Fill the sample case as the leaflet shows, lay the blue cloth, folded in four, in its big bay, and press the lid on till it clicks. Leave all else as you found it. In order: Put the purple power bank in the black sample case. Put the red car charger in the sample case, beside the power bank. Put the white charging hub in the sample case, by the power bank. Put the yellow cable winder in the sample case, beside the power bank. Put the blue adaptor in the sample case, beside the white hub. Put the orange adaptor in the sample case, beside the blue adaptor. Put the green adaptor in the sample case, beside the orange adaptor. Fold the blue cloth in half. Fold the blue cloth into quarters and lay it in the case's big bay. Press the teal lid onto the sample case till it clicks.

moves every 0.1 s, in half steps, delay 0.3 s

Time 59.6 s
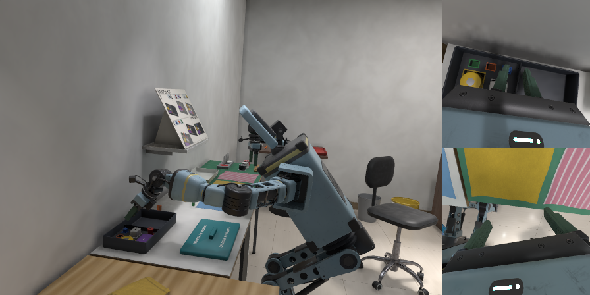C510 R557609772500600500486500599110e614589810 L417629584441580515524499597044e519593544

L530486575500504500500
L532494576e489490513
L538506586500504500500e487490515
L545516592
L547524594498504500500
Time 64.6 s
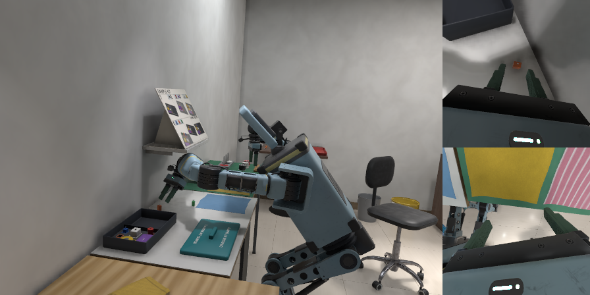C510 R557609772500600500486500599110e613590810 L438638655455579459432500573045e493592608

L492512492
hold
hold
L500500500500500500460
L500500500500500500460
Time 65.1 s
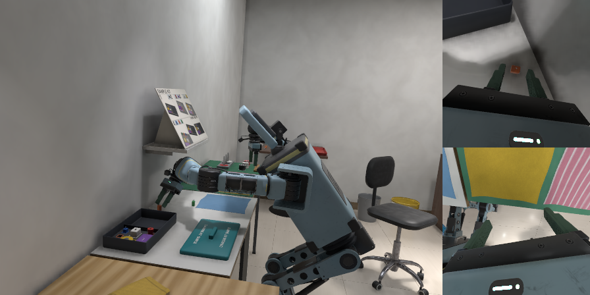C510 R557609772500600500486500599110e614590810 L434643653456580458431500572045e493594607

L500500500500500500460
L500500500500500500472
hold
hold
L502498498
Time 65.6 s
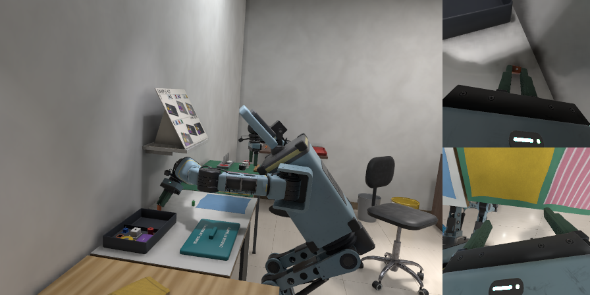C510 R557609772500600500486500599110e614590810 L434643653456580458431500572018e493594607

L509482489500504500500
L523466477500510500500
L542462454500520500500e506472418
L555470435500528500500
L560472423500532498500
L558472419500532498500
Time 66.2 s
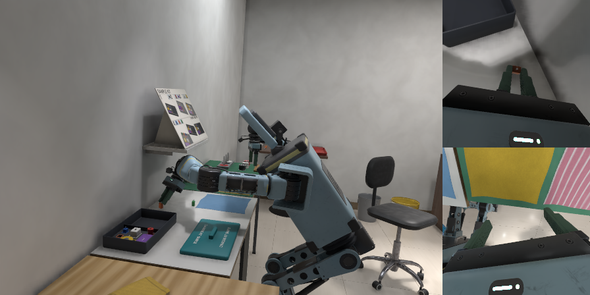C510 R557609773500600500486500599110e614590810 L441637646451579464439499580018e493591597

L538468412498532498500
L513464407498532498500e558486381
L485464407500534498500
L461466410500534498500
L442476419500534498500
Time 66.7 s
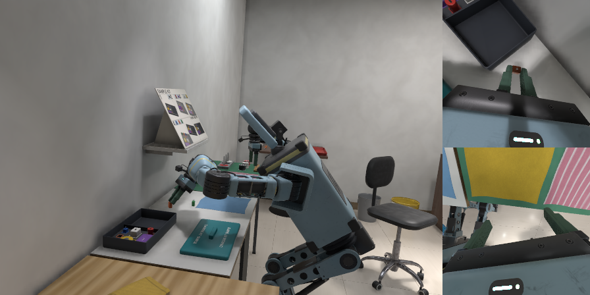C510 R557609773500600500486500599110e614590810 L451629626443579478463500593018e504587564

L426482428500534500500
L417494436500534500500
L409504447500534500500e511504487
L404516457500534500500
L404522469500532502500
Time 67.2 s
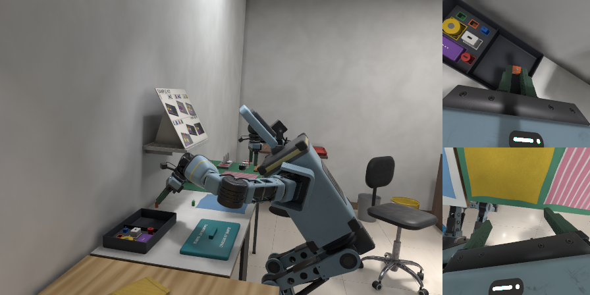C510 R557609772500600500486500599110e614589810 L434623605440580497494500600018e516589548

L419524478500528502500
L439518487500520502500
L466510494500512500500
hold
hold
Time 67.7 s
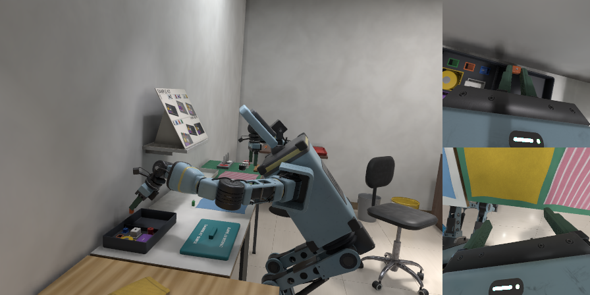C510 R557609772500600500486500599110e614589810 L412627596441579513521499598018e512592552

hold
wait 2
L500502502
L500502504
hold
hold
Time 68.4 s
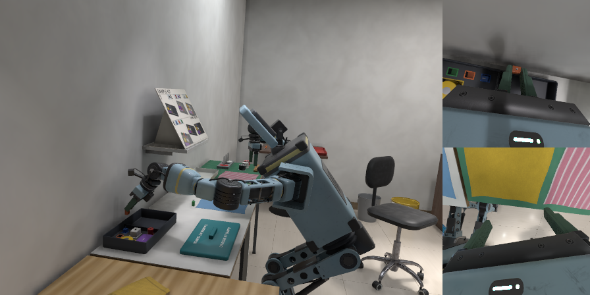C510 R557609772500600500486500599110e614589810 L410628596441580514523499597018e511592553

hold
B500501500
B498506500
B496513500
B494521500
B493527500
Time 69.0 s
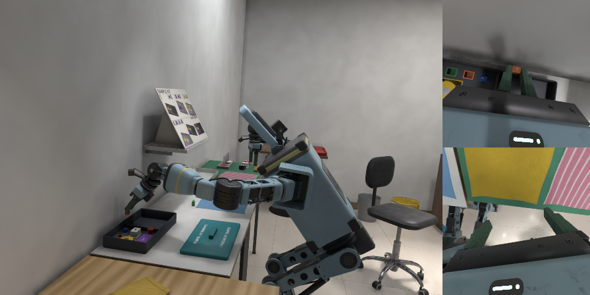C510 R557609772500600499486501599110e614589809 L410628596441580514523500597018e511592552

B491531500
B491533500
B491532500
B491530500
B492527500
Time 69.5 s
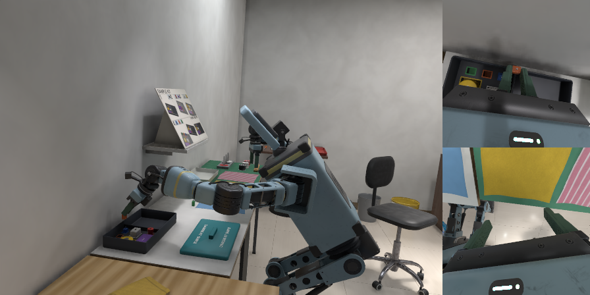C510 R557609756500600500486500599110e614589794 L411628580441580514523499597018e511592537

B494522500
B496515500
B498508500
hold
hold
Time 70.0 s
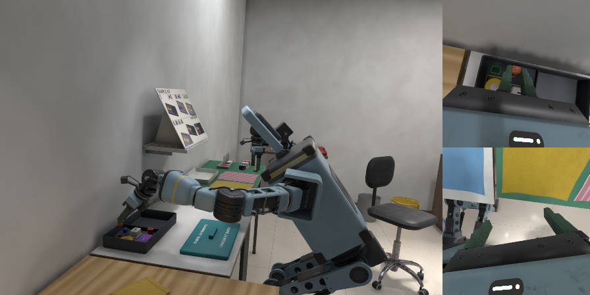C510 R557609742500600500486500599110e614589780 L411628566441580514523499597018e512592523

hold
hold
hold
L498510500498500494500
L494522500497500488500
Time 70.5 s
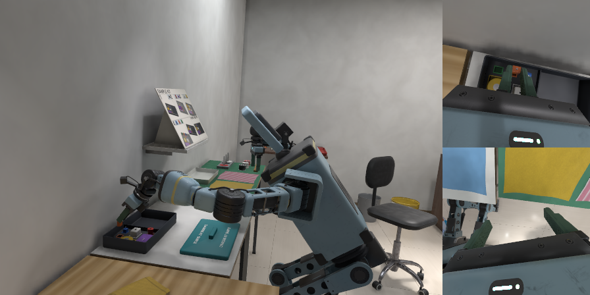C510 R557609742500600500486500599110e614589780 L411628566441580514523499597018e512592523

L496536500495500484500
L498540500495500482500
L500534500495500484500
L500526500497500488500
L500518500
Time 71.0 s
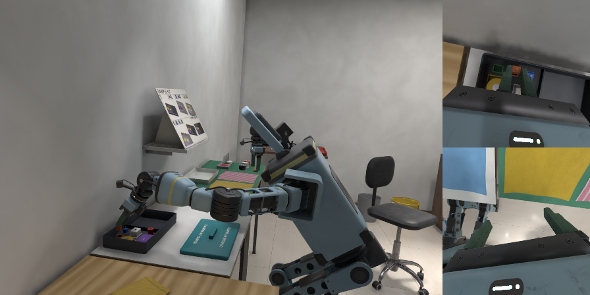C510 R557609742500600500486500599110e614589779 L410635566450586512523500597018e508593528

L498514500
L494510500500500502500
L490508501500500506500
L492506500503500514500
L498506498505500522500
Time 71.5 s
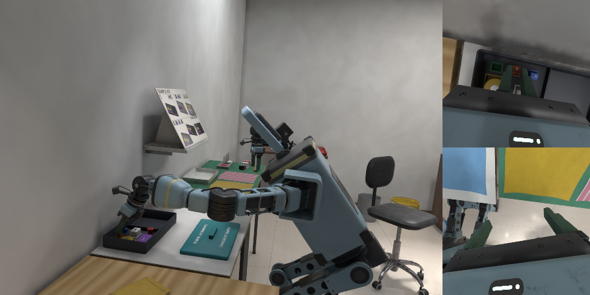C510 R557609742500600500486500599110e614589779 L410640566455588511523500597018e506595531

L504506498505500520500
L508508498503500514500
L506508498502500508500
L504508500
L502506500
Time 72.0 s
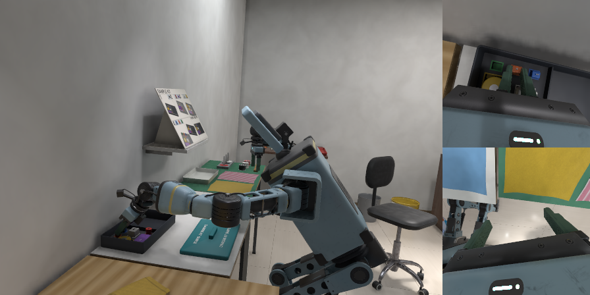C510 R557609742500600500486500599110e615589779 L410641566442580514523500597018e511597524

hold
hold
L502506500498500498510
L502506500498500498506
L500502500500500498500
hold
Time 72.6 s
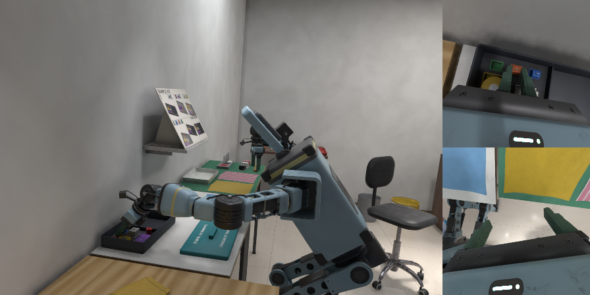C510 R557609742500600500486500599110e614589779 L410642566440579514523500597018e511598523

hold
hold
hold
hold
L500486500
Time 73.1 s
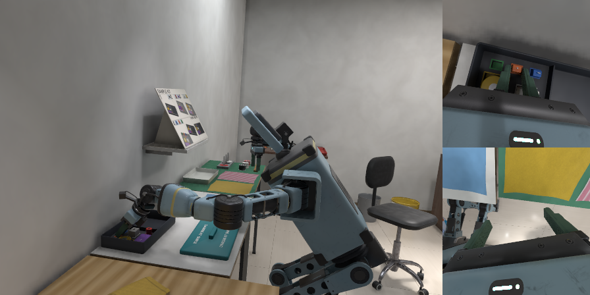C510 R557609742500600500486500599110e614589779 L410643566441580514523500597024e511598523

L500462500e500480500
L509440514e500472500
L524434537500498500500e502472500
L535446560500498500521
L544470578500498500500
L548490586500496500500
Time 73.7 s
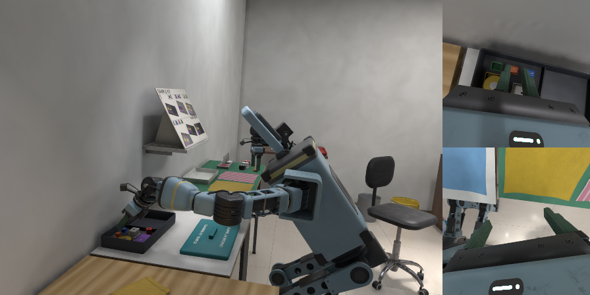C510 R557609742500600500486500599110e614589779 L412632569441579514522500597024e511593523

L551498590500496500500
L551502592e481490527
L551506592500498500500e480488531
L549504590500496500500
L549506590
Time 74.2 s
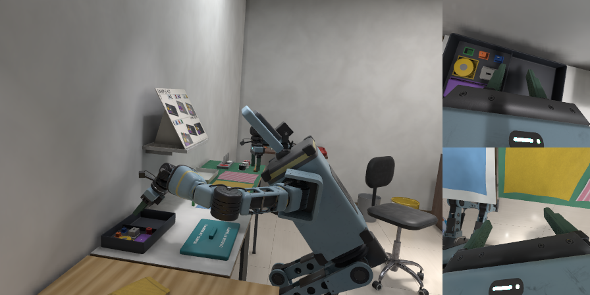C510 R557609742500600500486500599110e615589779 L427628595440579512520500598045e508591527

L551506590500498500500
L551506590498496500500e473490557
L551506590e473488563
L551506592500498500500e474494569
L549508590e476498573
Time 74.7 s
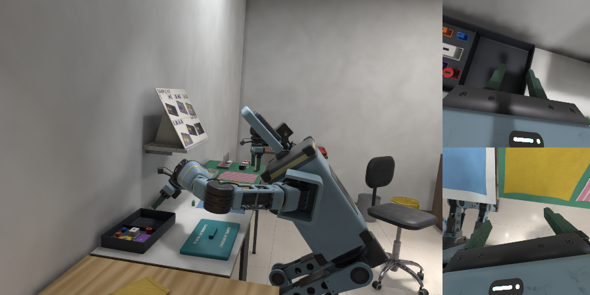C510 R557609742500600500486500599110e614589779 L439629617440579510517500599045e501589540

L549506590500498500500e478498579
L551506590500496500500e482496581
L551508590e486498585
L551508590500498500500e491500589
L551510592500498500500e495502592
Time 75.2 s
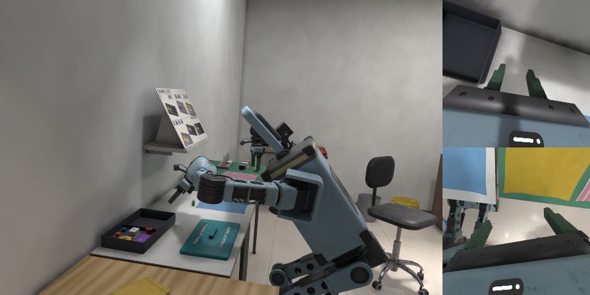C510 R557609742500600500486500599110e614589779 L453631641440580509514500599045e495588560

L551510590500496500500e501502594
L551506590e507502594
L546506580e510502580
L535508560500498500500e511502564
L520504537e510498542
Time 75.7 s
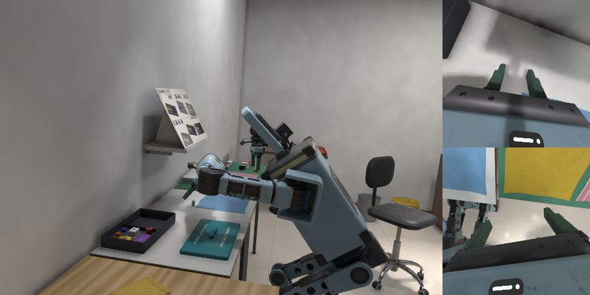C510 R557609742500600500486500599110e614589780 L467633666440580507512500599045e495588585

L509502516e505498518
Le500502502
hold
hold
hold
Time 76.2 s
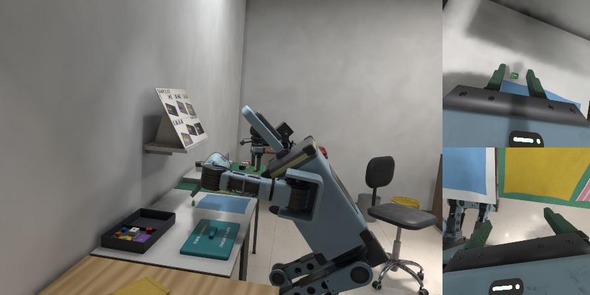C510 R557609742500600500486500599110e615589779 L472634675440580506511500599045e497588595

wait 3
L506518502500502500500
L512536503502504500500
L510544501
L504538500
L500524500
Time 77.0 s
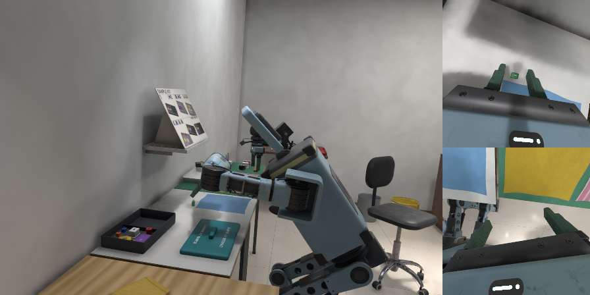C510 R557609742500600500486500599110e614589779 L473637675440580507512500599045e496591595

hold
L500502500
L500500500500500500460
L500500500500500500460
L500500500500500500462
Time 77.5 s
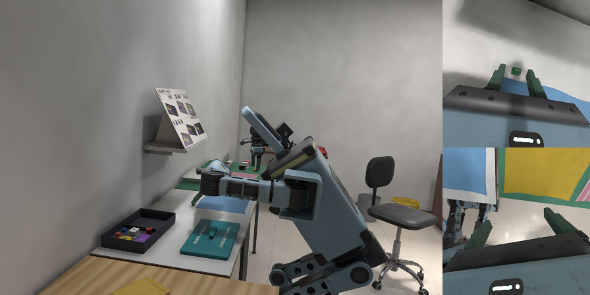C510 R557609742500600500486500599110e614589779 L474643675440580508512499599045e496594595

hold
hold
hold
L500496500
L500472498
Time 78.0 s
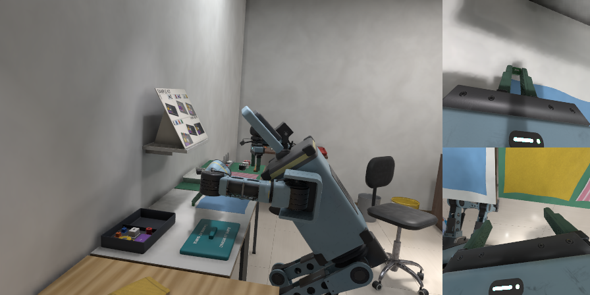C510 R557609742500600500486500599110e614589779 L474643675440580508512499599018e496594595

L495446490e499464490
L480440463500502500500
L465450434
L453468412
L451480404498502500500e495490402
L449488402e501492400
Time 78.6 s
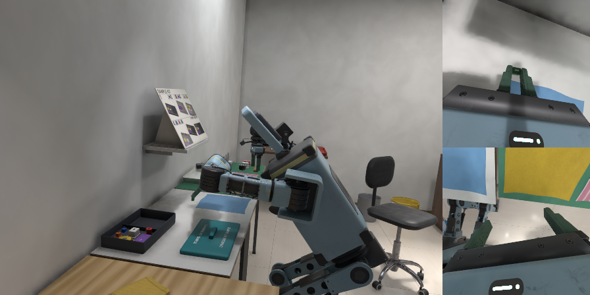C510 R558609742500600500486500599110e614589779 L471633670440579509513499599018e495588586

L447488405500502500500e507496402
L447492405500502498500e511504407
L447492403500502498500e517504407
L447496403500502500500e522504413
L445496405500502500500e526504417
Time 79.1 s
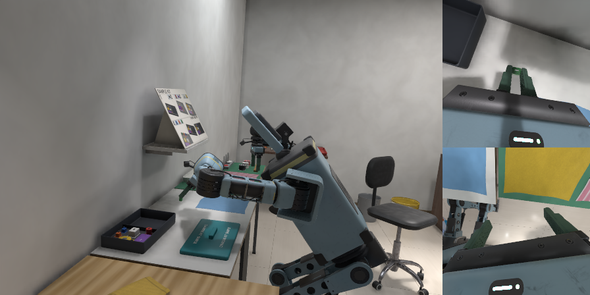C510 R557609742500600500486500599110e615589779 L457628644440579510515500599018e496586560

L445500405500502500500
L447502405500502500500
L447502405500502500500
L445498405500502500500e531506442
L445500405500502500500e529502450
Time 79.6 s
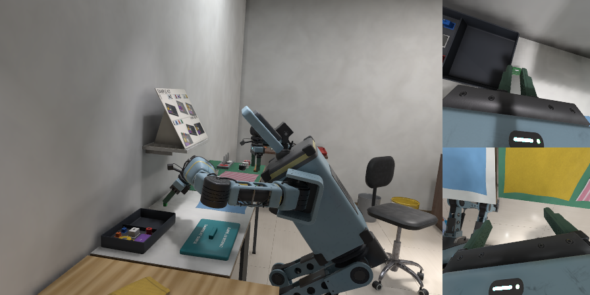C510 R557609742500600500486500599110e615589779 L442627618441580511517500598018e502589538

L447500405500502500500e528504457
L447500403500502500500e524506465
L447502405500502500500
L447502405500502500500
L449504404500502500500
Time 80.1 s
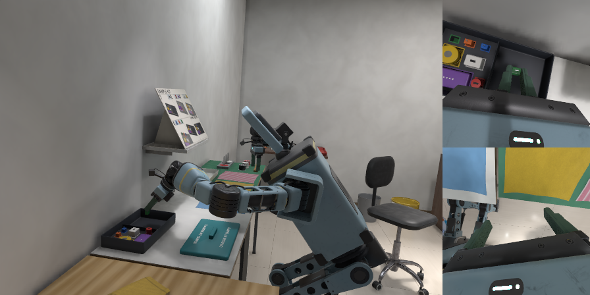C510 R557609742500600500486500599110e615589779 L426627589441580512520499598018e510591525

L449500404500502500500
L451502406500504500500e502500496
L458500424
L469500446
L485502473
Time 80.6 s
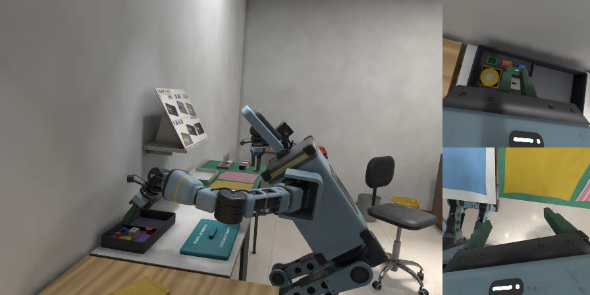C510 R557609742500600500486500599110e615589779 L413628565441580514522499598018e513592521

L495500490
hold
hold
L494510502498500496500
L490520503497502490500
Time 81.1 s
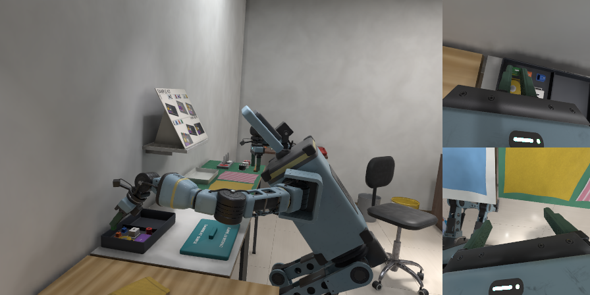C510 R557609742500600500486500599110e615589779 L408628555441580514523500597018e512593522

L492534502497502484500
L496540500495502480500
L498536502495502482500
L500528502497500488500
L500520500
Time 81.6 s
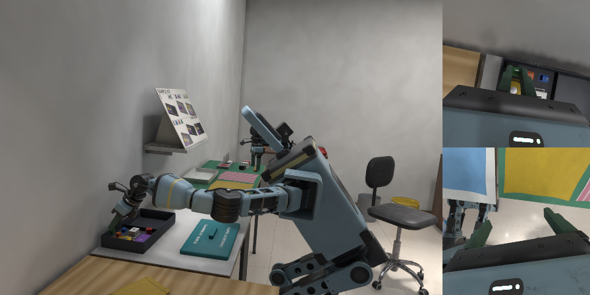C510 R557609742500600500486500599110e615589779 L406635555450586513524500597018e508594528

L498514500
L494510502500500502500
L488508503500500506500
L492506500503500514500
L500506498505500520500
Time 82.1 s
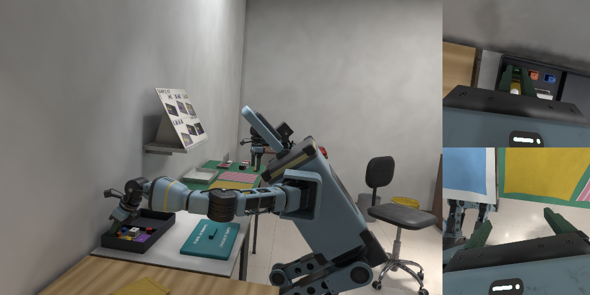C510 R557609742500600500486500599110e615589779 L406640556454588511524500597018e506595532

L506506496505500520500e530506456
L508508498505500514500
L506506498502500508500
L504506500
L502504500
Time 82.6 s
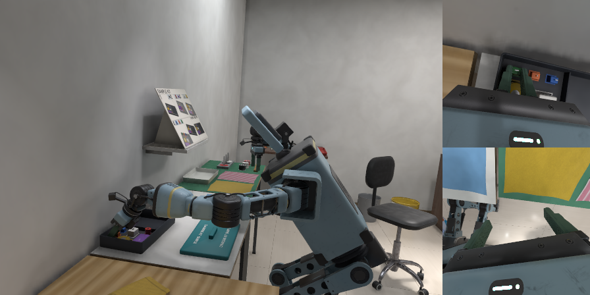C510 R557609742500600500486500599110e615589779 L405642556442580515524500597018e511597524

hold
hold
R490508493500492500460 L502502500500500498510
R479516485500482500460 L502502500500500498506
R469524478500472500460
R463528474500468500460
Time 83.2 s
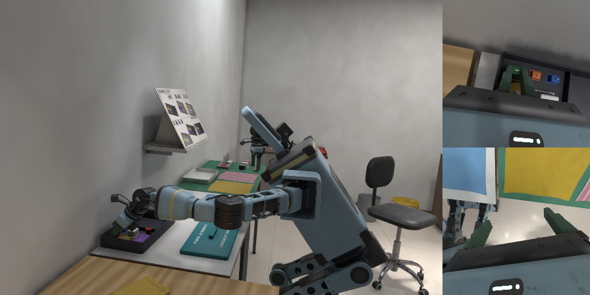C510 R557609742500600500485500599110e614589780 L406642555441579515524500597019e511598523

R461530472500466500461
R460530470500464500500 L498494500
R460530470500464502500 L500472500
R461530472500466502500 L502450502
R471522479500476500500 L506456506500502500500
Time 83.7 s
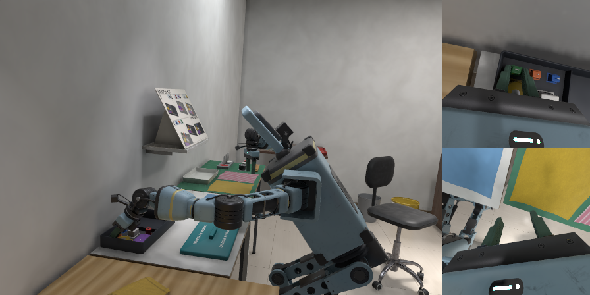C510 R548616736500600500459500591043e603589779 L406643555442580515524500597024e511598523

R481512487500484500500 L509474510498504500500
R488508491500488500500 L511484511498506498500
R488508493500490502500e480524497 L513484513498506498500
R488510491500488502500e466548494 L513484515498504500500
R488510491500488500500e455570490 L511486513498504500500
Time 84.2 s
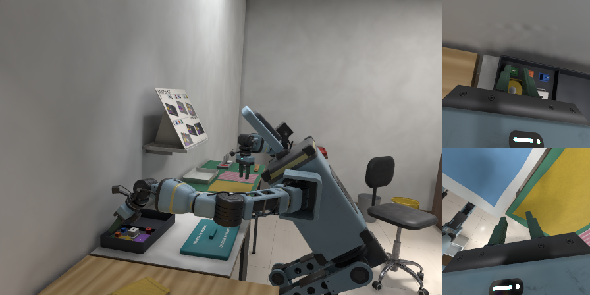C510 R540622730500600500438500579040e594590778 L407634557442580515526500597024e512595523

R489510489498492500500e457568486 L523488527496510496516
R494508492498496500500e478540491 L545490550492518494500
L545492552492518494500
L523498527496510498500
hold
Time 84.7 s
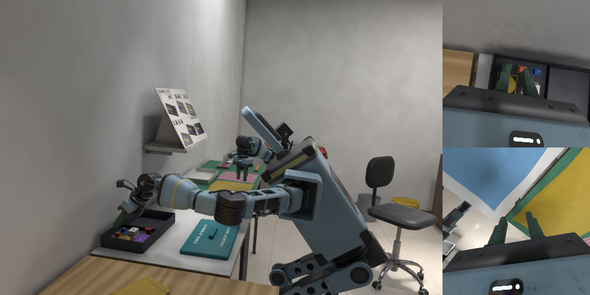C510 R537624727500600499431500572040e585604776 L414629565445582518535504593040e513593521

hold
L500500500
hold
hold
hold
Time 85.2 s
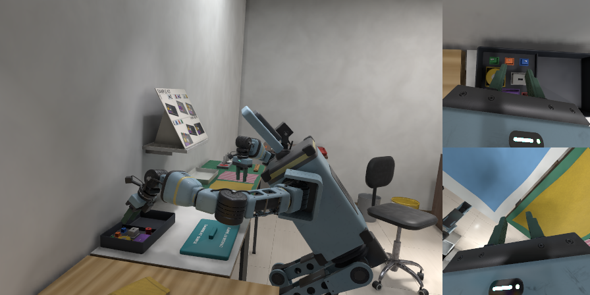C510 R537624727500600500431500572040e585604776 L417629568447583518539505592040e513593521

R500500500500522498500e506486504 L517500523496508496500
R500500500500548498500e512470505 L539502548494518494500
R500500500500570500500e514468505 L558504571490524495500
R500500500500584500500e514474505 L568506581488528493500
R500500500500590498500e510476503 L573504588486532491500
R500500502500592498500 L573504586488532491500e485484521
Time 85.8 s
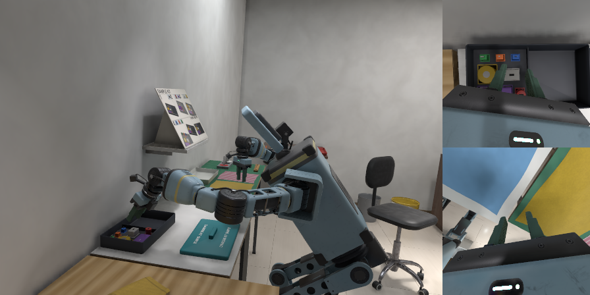C510 R537624727500600500464500593040e587599777 L426630580453586520552508585040e513592521

R500500500500584500500 L573504586488532491500
R500500498500570500500 L573504586488532493500
R496504496500548500500 L575504588486532491500
R490506495500532500500 L574504584486530491500e474484543
R486510493500530500500 L574504584488530493500e474480547
